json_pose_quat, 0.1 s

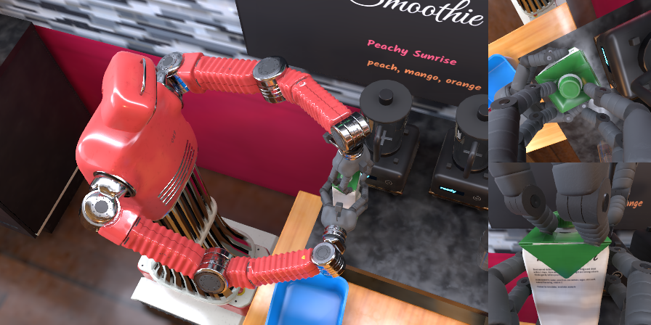R 623 91 172, -12 99 -10, 99 12 0, 60, tips 19 -40 146, 18 36 146, -18 36 146, -18 -40 146. L 638 78 238, 0 0 -100, 44 90 0, 32, tips 18 24 147, 18 -24 147, -18 -24 147, -18 24 147. Camera 908 -673 1757, -32 40 -86, 91 39 -15
{"right": {"position": [0.623, 0.091, 0.172], "rotation": [0.502, -0.492, -0.556, -0.443], "gripper": 0.060, "thumb": [0.019, -0.040, 0.146], "index": [0.018, 0.036, 0.146], "middle": [-0.018, 0.036, 0.146], "ring": [-0.018, -0.040, 0.146]}, "left": {"position": [0.638, 0.078, 0.238], "rotation": [0.002, -0.224, -0.975, 0.001], "gripper": 0.032, "thumb": [0.018, 0.024, 0.147], "index": [0.018, -0.024, 0.147], "middle": [-0.018, -0.024, 0.147], "ring": [-0.018, 0.024, 0.147]}}

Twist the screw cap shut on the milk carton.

{"right": {"position": [0.622, 0.091, 0.174], "gripper": 0.045, "thumb": [0.019, -0.014, 0.141], "index": [0.016, -0.002, 0.133], "middle": [-0.020, -0.002, 0.133], "ring": [-0.020, 0.000, 0.133]}, "left": {"position": [0.637, 0.078, 0.238], "rotation": [0.002, -0.225, -0.974, 0.001], "ring": [-0.018, 0.024, 0.146]}}
